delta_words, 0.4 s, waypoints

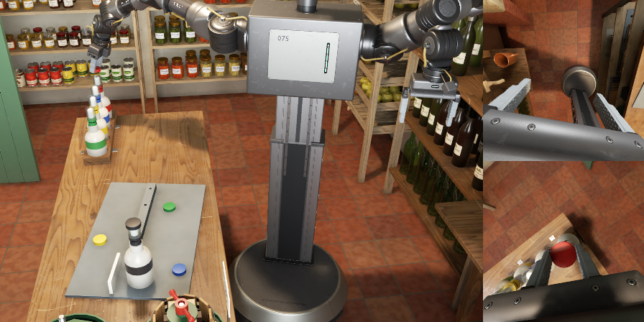R -612 917 2087, -33 94 10, 28 0 96, 42. L 493 683 1231, 0 100 0, -99 0 15, 110. Base. Camera 1187, 0 55 83, 100 -1 0

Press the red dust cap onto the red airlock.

R left 1 down 1 away 2 tipaway 0 close 13 L right 1 down 1 near 1 B500500500
